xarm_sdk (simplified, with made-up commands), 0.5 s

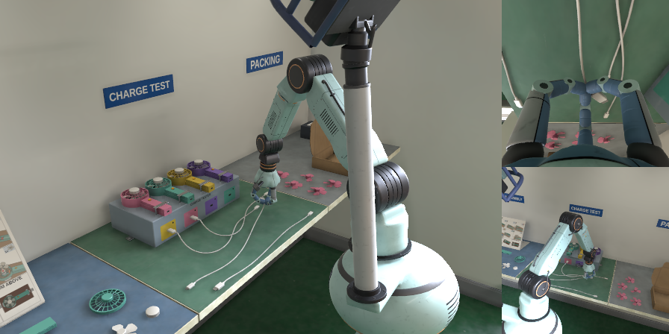R 451 -183 44, 9 -4 -100, 93 -35 10, 0, tips 0 -6 133, 7 4 133, -5 3 133. Base. Camera -369 1011 796, 55 -74 -38, -80 -59 -1
arm.set_servo_cartesian([450.7, -183.0, 44.4, 174.5, 0.6, 69.2])
arm.set_gripper_position(0)
arm.move_thumb(0.0, -6.0, 132.6)
arm.move_index(7.4, 4.2, 133.5)
arm.move_middle(-5.2, 2.9, 133.0)
base.move(0.0, 0.0, 0.0)

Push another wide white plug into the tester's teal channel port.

arm.set_servo_cartesian([504.4, -174.6, 38.9, 171.7, 1.5, 96.8])
arm.move_thumb(0.0, 4.5, 125.1)
arm.move_index(-8.1, -4.8, 120.5)
arm.move_middle(9.3, -5.1, 120.0)
